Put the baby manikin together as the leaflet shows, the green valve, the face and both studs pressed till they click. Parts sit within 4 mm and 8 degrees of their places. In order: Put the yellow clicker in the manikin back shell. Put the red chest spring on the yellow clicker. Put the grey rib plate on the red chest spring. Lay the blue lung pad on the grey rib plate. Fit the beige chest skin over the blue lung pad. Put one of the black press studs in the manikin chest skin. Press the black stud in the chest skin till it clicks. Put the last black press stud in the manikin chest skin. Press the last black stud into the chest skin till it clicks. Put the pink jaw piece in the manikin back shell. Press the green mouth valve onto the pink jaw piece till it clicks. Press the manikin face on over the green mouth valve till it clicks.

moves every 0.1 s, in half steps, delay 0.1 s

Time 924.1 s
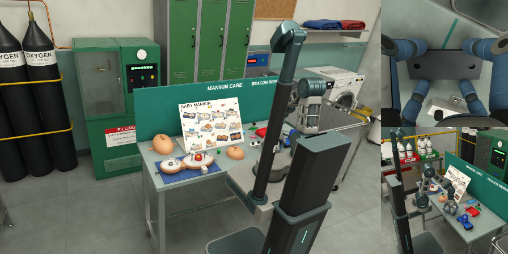C528 R640705564500600501400500496070t500456657i545500657m500545658r455500657e648587515

R500488500
R498474498t500505499i492500499m500493499r507500499
R485450496500502500500t500505499i493500499m500493499r507500499
R467430490500506500500i492500498m500492498r508500498
R435426478498508500500t500506498i490500497m500490497r509500497
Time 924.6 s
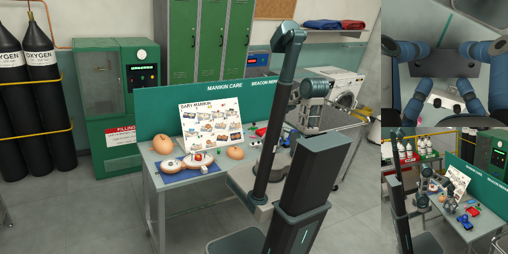C528 R638697563500600501400500497060t500460657i539500657m500539657r461500657e648585510

R406432469498510500500t500507498i489500497m500489497r510500497
R387446463498510500500t500508498i488500497m500488497r512500497
R378458458498512500500t500509498i486500496m500487496r513500496
R374470457498514500500t500510497i485500495m500485495r514500495
R372478457498514500500t500511497i484500495m500484495r516500495
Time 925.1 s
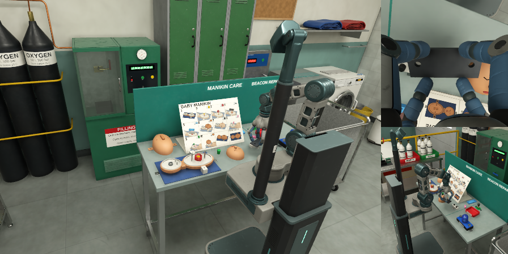C528 R608681553501600501400501509060t500460657i539500657m500539657r461500657e650584503

R372484455498514500500e463500547
R372488455498514502500e447502547
R370490455498514502500
R368494457498514502500
R368496455500516502500
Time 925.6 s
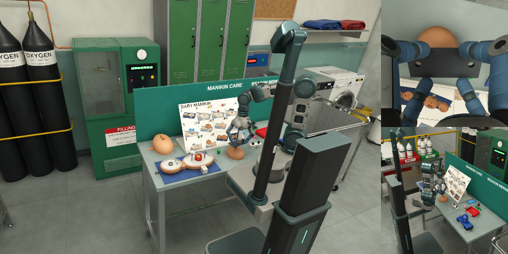C528 R577678543501600500402501521060t500460657i539500657m500539657r461500657e640585514

R370498453500514502500
R372500455498512502500
R370502457498512502500
R374504457500512502500
R380508460500510502500
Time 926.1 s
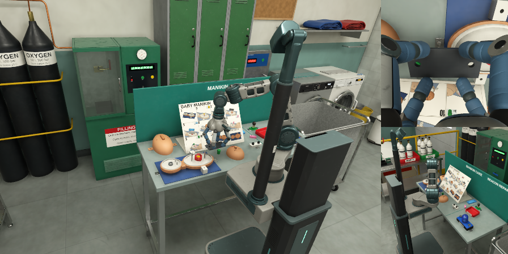C528 R543678532501600500406501533060t500460657i539500657m500539657r461500657e613588524

R401510468500508502500
R424512475
R458518485500502502500
R483520494
R498514498
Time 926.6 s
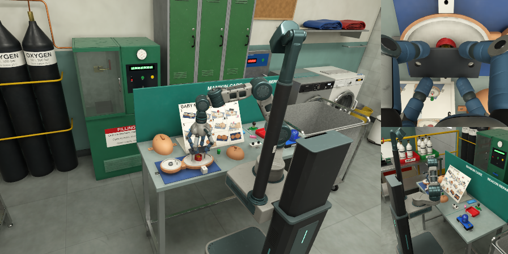C528 R523681525501600501407501538060t500460657i539500657m500539657r461500657e592594526

R500504500
hold
hold
hold
R500498498504500500500
R500500498
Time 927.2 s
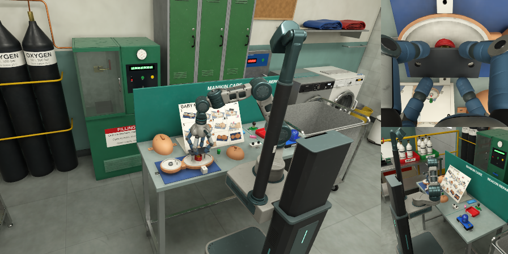C528 R523682525500600501407500538060t500460657i539500657m500539657r461500657e591594526

R500506498
R500510500502500500500
R500510500
R500510500
R500510502
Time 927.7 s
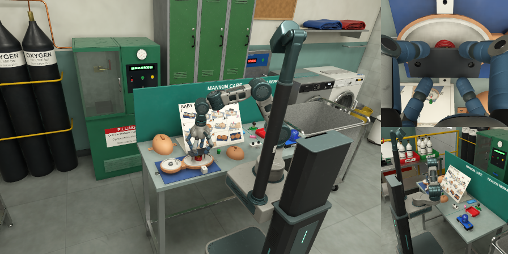C528 R523684525501600503407499538060t500460657i539500657m500539657r461500657e591594525

R500510502
R500510500
R500510500
R500510500
R500510500
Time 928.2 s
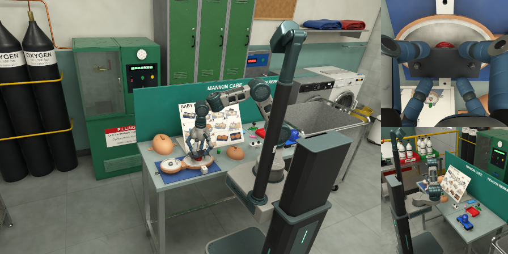C528 R523687525501600503407499538060t500460657i539500657m500539657r461500657e590595525

R500510500
R500508500
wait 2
R500502500
Rt500506498i490500497m500490497r510500497
Rt500497500i501500500m500501500r499500500
R500500500t500491501i509500501m500509501r491500501
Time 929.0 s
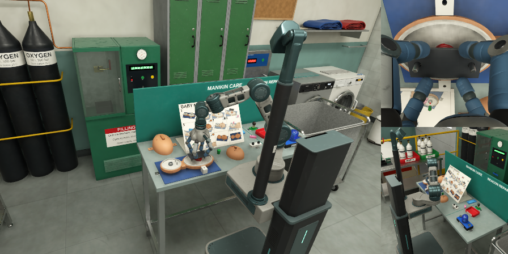C528 R523689525501600503407499538060t500460657i539500657m500539657r461500657e589595525

R500488500t500490501i510500501m500511501r489500501
R502474502i510500501
R507466507t500498500i504500500m500504500r496500500
R518466516500498500500
R546470533500494498500
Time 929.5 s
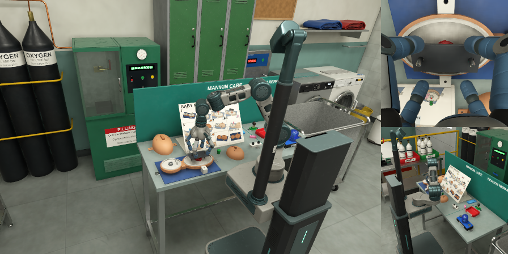C528 R524683526500600503407499537079t500451658i549500658m500549658r451500657e593593525

R574472549500492500500
R598472563498488500500
R611472569498482498500
R617474573500478498500
R618476575500476498500
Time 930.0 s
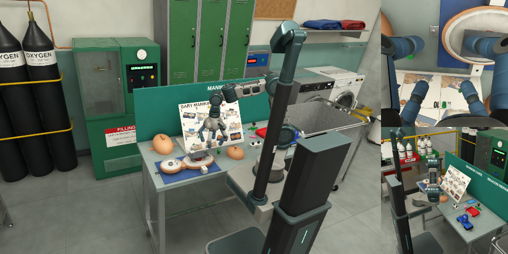C528 R544676539500600502404499528079t500451658i549500657m500549658r451500657e611588526

R618478578500472498500
R614482581498468498500
R613486583498466498500
R611490587500462498500
R608494594500460498500
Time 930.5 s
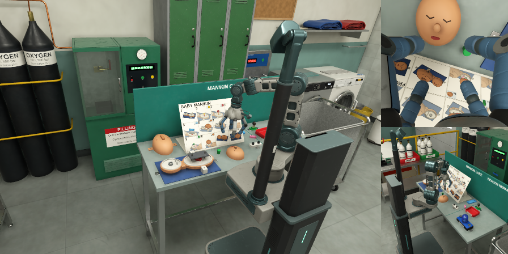C528 R578671562499600500400499498079t500451658i549500657m500549658r451500657e636585520

R606498598500456498500
R599504603500454500500
R593510608500452500500e499514542
R584518615500450500500e496522567
R575528620500450500500e492530586
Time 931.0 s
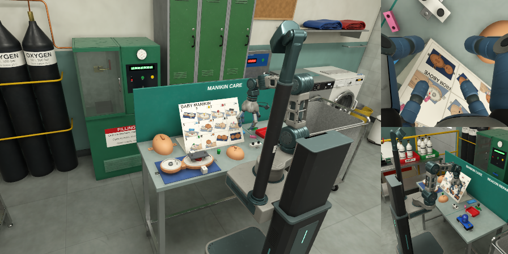C528 R605672588499600498410498457079t500451658i549500657m500549658r451500657e637587529

R557540626500450500500
R536550629500450500500
R507562622500454500500
R477570612502458502500
R445568581502464502500
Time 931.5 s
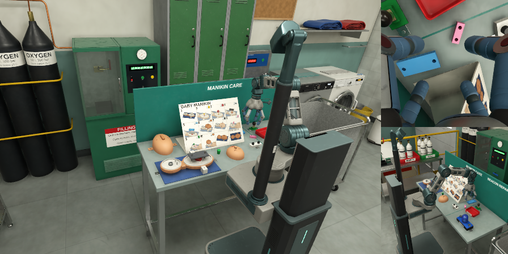C528 R616682617499600495434496425079t500451658i549500657m500549658r451500657e634597552

R429556549502470502500
R436536520502480500500
R454518503502488500500
R475508497
hold
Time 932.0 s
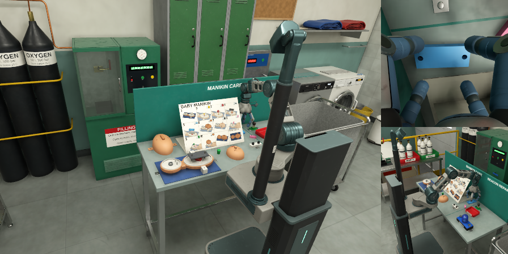C528 R602694628499600495454495411079t500451658i549500657m500549658r451500657e624606566

hold
hold
R500508500502500502500
R500518500
R500534500504500503500
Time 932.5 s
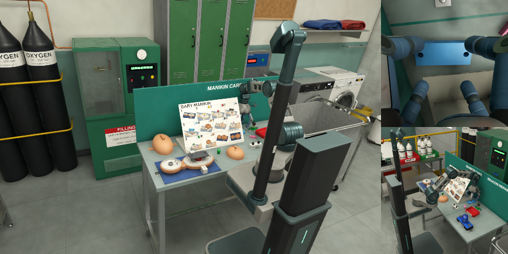C528 R602696628498600496454496411079t500451658i549500657m500549658r451500657e624606566

R498544500505500505500e510516501
R498538498
R500524500
R500512500
hold
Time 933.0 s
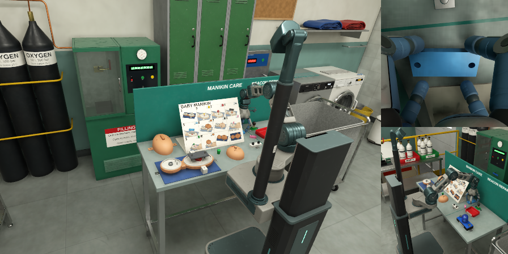C528 R601704628496600498454497411079t500451658i549500657m500549658r451500657e625609567

hold
R500500500
Rt500505500i495500500m500495500r505500500
hold
Rt500505500i495500500m500495500r505500500
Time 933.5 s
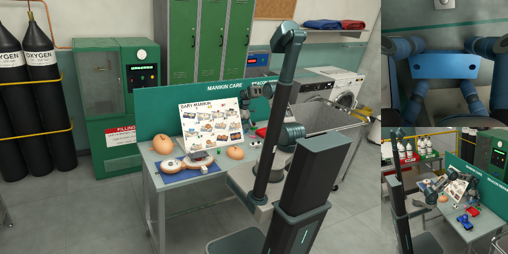C528 R601705628496600498454497411075t500453658i547500657m500547658r453500657e625609567

Rt500505500i495500500m500494500r505500500
Rt500505500i495500500m500494500r505500500
Rt500502500i495500500m500494500r505500500
Rt500503499i496500499m500495499r504500499
Rt500508498i489500497m500488497r511500497
Rt500512496i482500494m500482494r518500494
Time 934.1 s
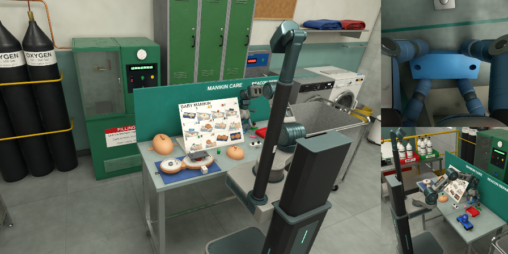C528 R601705628496600498454497411063t500459657i542500658m500541658r459500657e625609567

Rt500512496i481500494m500481493r519500494
R500500500m500482494r517500495
R504492500t500511497i483500495r514500496
R512478501500504498500
R534456498500510498500
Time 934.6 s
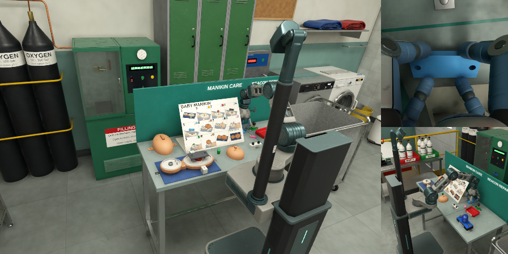C528 R602703628495600498454496411055t500462656i538500656m500536656r464500656e625609566

R555436489500516500500
R565422470500522500500
R560414444500528500500
R532418414500534498500
R503428391500538498500
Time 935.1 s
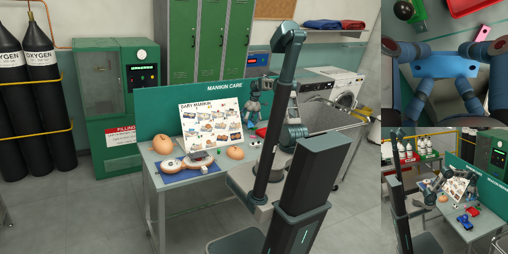C528 R616684620496600500437497422055t500462656i538500656m500536656r464500656e634599555

R474444380498540498500i483499495m501486496r514499496
R451456379498542500500i483499495m501486496r514499496
R435468381498542500500i483499494m501486495r514499495
R423476382496542500500i483499495m501486495r514499495
R414482387496544500500i483498495m501486495r514498495
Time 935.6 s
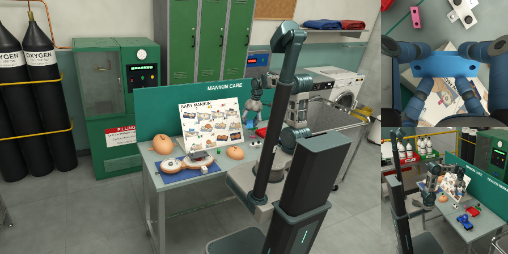C528 R605671589497600503413498451055t500462656i538500656m500536657r464500657e638586527

R407486392498544500500i483498495m501486495r514498495
R401490395498542500500i483498495m501486495r514498495
R397494400498540500500i483498495m502486495r514498495
R394500404496540502500i483498495m502486495r514498495e475502509
R390502408498538502500i483498495m502486495r514498495e459504515
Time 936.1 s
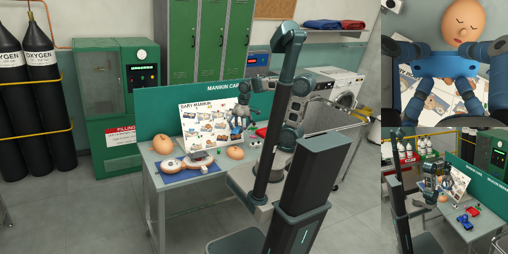C528 R580668562498600504401498489055t500462656i538500656m500536657r464500657e639584518

R389504411498536502500i483498495m502486495r514498495
R383508415498534502500i483498495m502486495r514498495
R382514420498530502500i483497495m502486495r514497495
R380516422498528502500i483497495m502486495r514497495
R379524428498526502500i483497495m502486495r514497495
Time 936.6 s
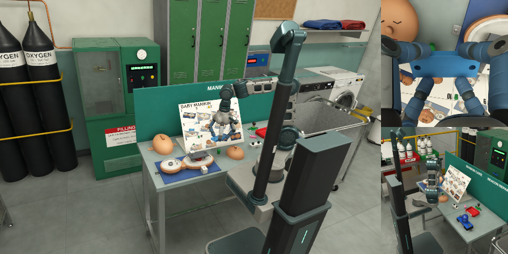C528 R550670539498600504402497521055t500462656i538500656m500536657r464500657e622586523

R383532433500522502500i483497495m502486495r514497495
R401536445500516502500i483497495m502486495r514497495e405530493
R423538459500512502500i483497495m502486495r514497495
R453534475i482497494m502486495r514497494
R476528489498502502500i482497494m502487495r514497494
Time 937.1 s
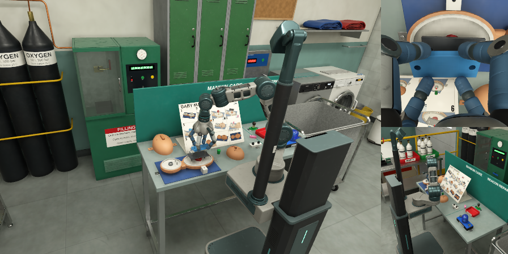C528 R525679525499600505407497537055t500462656i538500656m500536657r464500657e596592524

R494516497i482497494m502487495r514497494
Ri482497494m502487495r514497495
R500500500500500502500i482497494m502487495r514497495
Ri482497494m503487495r514497495
Ri482497494m503487495r514497495
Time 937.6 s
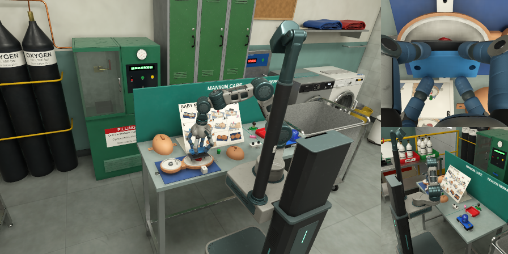C528 R523682525498600505407496537055t500462656i538500656m500536657r464500656e593594524

Ri482497494m503487495r514497495
R500500498506500503500i482497494m503487495r514497495
R502500496515500506500i482497494m503487495r514497495
R503500494519502508500i482497494m503487495r514496495e506486485
R503500496517502508500i482496494m503487495r514496495
R502500498511500505500i482496494m503487495r513496495
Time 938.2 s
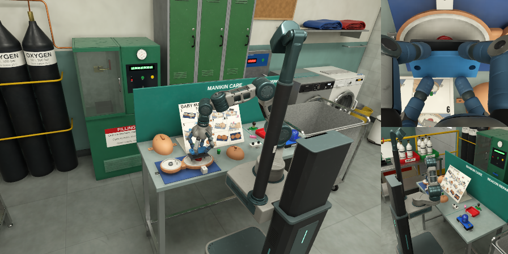C528 R523682524494599513408490537055t500462656i538500656m500536657r464500656e594592522

R502498498i482496494m503487495r513496495
Ri482496494m503487495r513496495
Ri481496494m503488495r513496495
Ri481496494m503488495r513496495
R500502500t500511497i481496494m503488496r513496495
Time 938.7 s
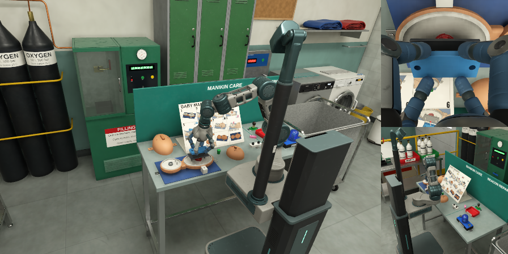C528 R523682524492598518408486537055t500462656i538500656m500536657r464500656e595591521

R498506502500502500500i482496494m503488496r513496495e493494507
R498508502i482496494m503488496r513496495e491494507
R498510500i481496494m503488496r513496496e492498503
R502510498i481496494m503488496r513496496e494500501
R502512500i481496494m503488496r513496495
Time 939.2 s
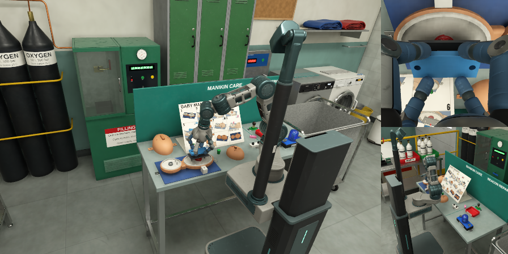C528 R523683524492598518408486537055t500462656i538500656m500536656r464500656e593591522

R500512502i482496494m503488496r513496495
R500512500i482496494m503488496r513496495
R500512500i482496494m503488496r513496495
R500512500i481496493m503488496r513496495
Ri481496494m503488496r513495495
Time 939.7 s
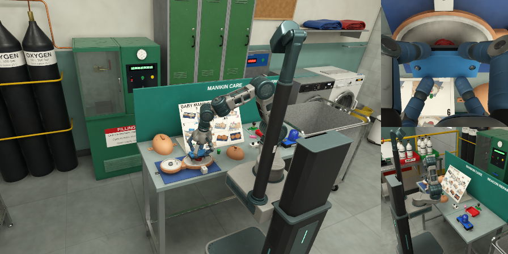C528 R523687524492598518408486537055t500462656i538500656m500536656r464500656e592591522

Ri482496494m504488496r513495495
Ri483495494m504488496r513495495
Ri482495494m504489496r513495495
Rt500509498i485497495m503490497r511497496
R500502500t500504500i494498499m501496499r505498499
Rt500499500i501500500m500501500r499500500
Rt500497500i503500500m500503500r497500500
R500502502t500495500i504500500m500505500r495500500
R500490502t500491500i509500500m500512500r488500500
R500476502t500493501i509500501m500513501r487500501
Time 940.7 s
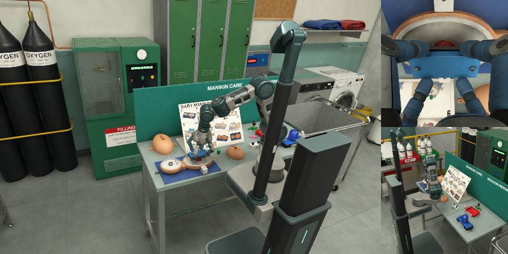C528 R523687524492598518408486537067t500456657i543500657m500542657r458500657e592591522

R494464499i506500501m500508501r492500501
R484458498t500498501m500503501r497500501
R455464509498500498500
R423472527496500497500r501500500
R401484550493500495500
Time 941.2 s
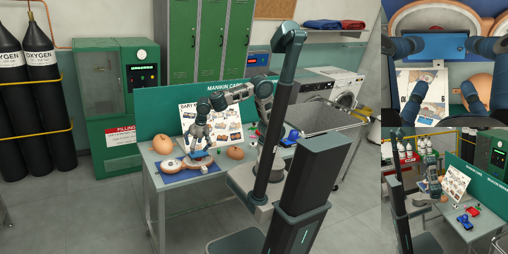C528 R517678526493598516408487538079t500451658i549500658m500550658r450500658e590590523

R391492567491500495500
R391496582490500497500
R394500589490498497500
R399502595490498497500
R403506596490500497500e393564551
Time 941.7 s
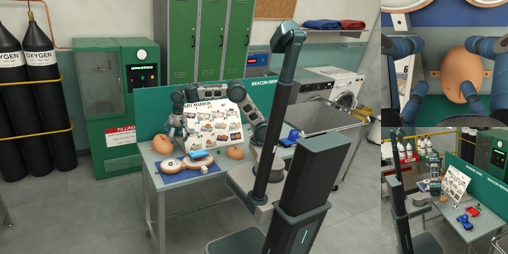C528 R489676545498600507407496538079t500451658i549500658m500550658r451500658e564600531

R414508593492500497500e403568548
R427510583494500499500e414564542
R449510559e439550527
R468512538e463528514
R486506518500500502500e485504506
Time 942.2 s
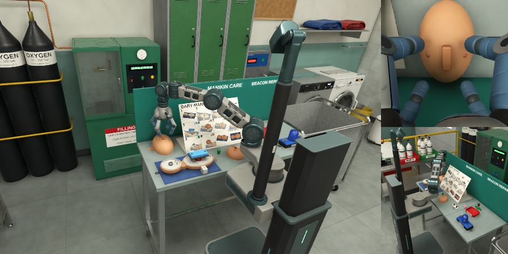C528 R469679566501600500407501538079t500451658i549500658m500550658r451500658e538618543

R497502506
hold
hold
R500508500500502500500t500504500i496500500m500496500r504500500
R500520498t500512500i488500500m500487500r512500500
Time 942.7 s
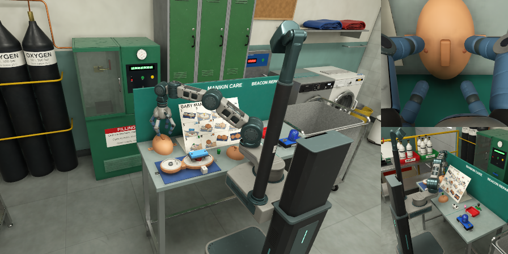C528 R469679567500600500407500538079t500451658i549500658m500549658r451500658e537617543

R500534498t500512500i488500500r512500500
R500542498500500502500t500513500i488500500m500487500r512500500
R500536500t500503499i496500499m500496499r504500499
R500524500t500507498i490500497m500489497r510500497
R500512500t500502499i497500499m500496499r503500499
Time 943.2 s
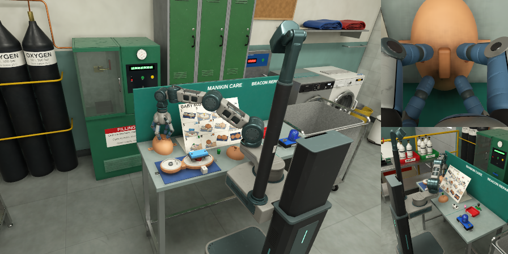C528 R469688566500600500408500538050t500466657i535500657m500535657r465500657e538619544

R500504500t500507499i491500498m500491498r508500498
Rt500500501i500500501m500501501r500500501
Rt500502499i497500499m500496499r503500499
Rt500502501i499500502m500499502r501500502
Rm500498501
Rt500502501i499500501m500498501r501500501
Rt500504500i496500500m500496500r504500500
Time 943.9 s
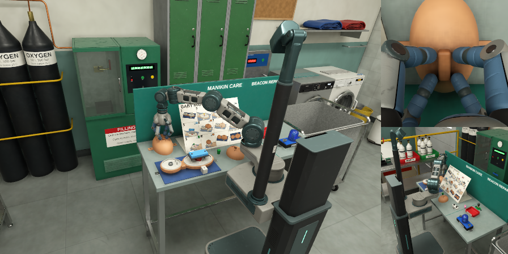C528 R469689566500600500408499538035t500473657i528500657m500527657r472500657e538619544

Rt500505500i495500500m500496500r504500500
Rm500495500r504500500
Rt500499500i496500500m500501500r504500500
Rt500502499i499500499m500498499r501500499
Rt500508497i491500496m500489495r509500496
Rt500513494i483500491m500481491r517500492
R500498500t500515492i478500488m500477488r522500489
R500484500t500514493i479500489r520500490
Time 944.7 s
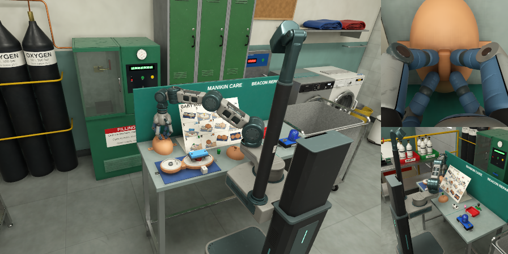C528 R469689566500600500408500538026t500477657i523500657m500523657r477500657e538619544

R502466496500496500500
R502440484500484500500
R506418467500468500500m500479489
R516410436500452500500e524448467
R531418408500438498500e538430451
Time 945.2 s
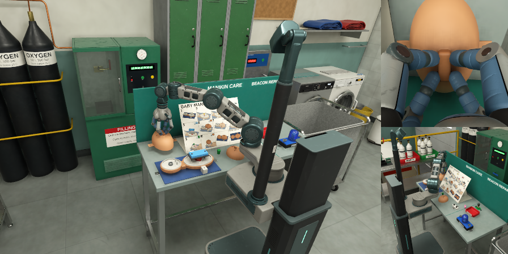C528 R470675561499600500403499522025t500478656i522500656m500522657r478500656e541611540

R549432389500428498500
R563448386500422500500
R582464393500418500500
R597476404500416498500
R614488424498420498500
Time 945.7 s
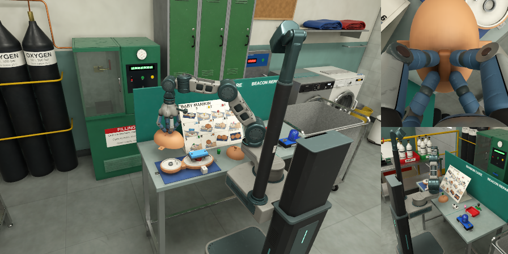C528 R483661536499600500408499461025t500478656i522500656m500522657r478500656e556598530

R627498447498424498500
R632510474498432498500
R624520493500442498500
R593532507500458498500
R560542511498474498500
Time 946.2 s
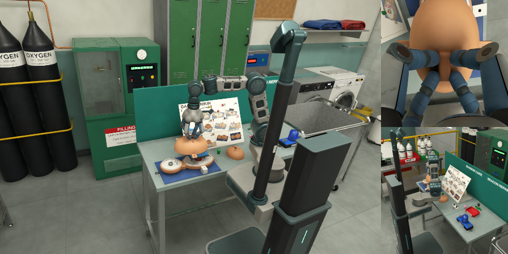C528 R515662523499600500451499413025t500478656i522500656m500522657r478500656e587588528

R527552509
R508558503500498498500
R500550500
R498536500
R500520500
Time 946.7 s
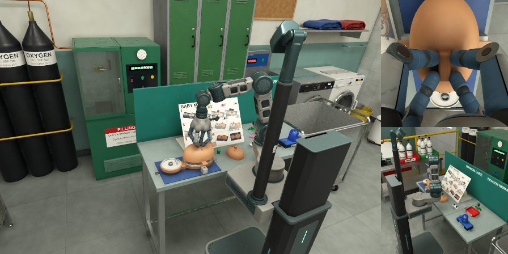C528 R523675525500600500461499408025t500478656i522500656m500522657r478500656e592587529

hold
hold
hold
R500500500500498500500
R500502498500496500500
R500504496500496498500
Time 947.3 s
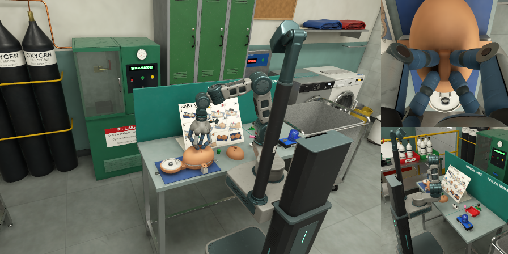C528 R523678525500600500462499408025t500478656i522500656m500522657r478500656e591588528

R500506498t500513494i480500490r520500489
R500508500
R500508500
R500508500
R500508500
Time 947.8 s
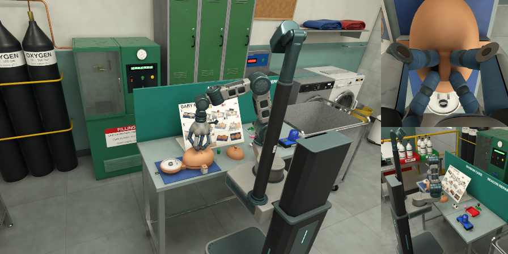C528 R523680524501600499463500407025t500478656i522500656m500522657r478500656e590588528

R500506500
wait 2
R500504500t500506497i489500495m500489495r510500495
Rt500501500i501500500m500500501r499500500
Rt500498500i502500500m500502500r498500500
R502500500t500496500i504500500m500504500r496500500
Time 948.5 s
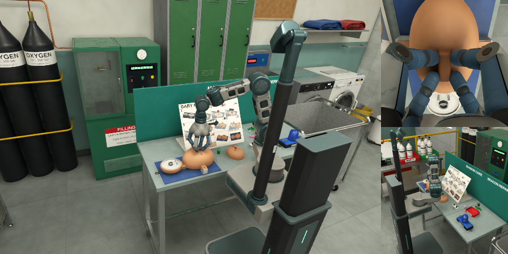C528 R522681524500600499463500407027t500477657i524500657m500523657r476500656e589588528

R502488500t500494500i505500500m500506499r495500500
R502476502t500493501i507500501m500507500r493500501
R513472509500502502500t500496501i504500501r496500501
R533478520500506502500m500502501
R565488539498512502500
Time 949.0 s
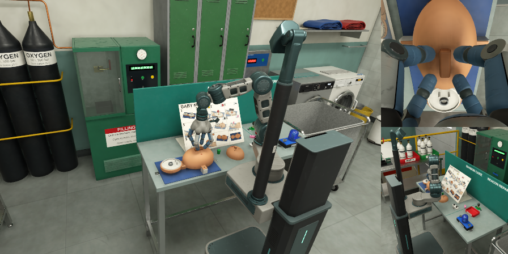C528 R524676526500600500462499407042t500469657i530500657m500531657r470500657e592587529

R591496554498516504500
R613502565497524506500
R621506570495528507500
R623508572495532507500
R623510572493534507500
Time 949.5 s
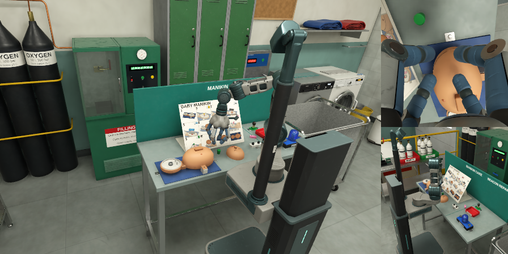C528 R555676543493600497442493419042t500469658i531500657m500531658r469500657e624584527

R623512572493536507500
R624514574493536507500
R623516572491534507500
R623520572491534507500
R621522572493532505500
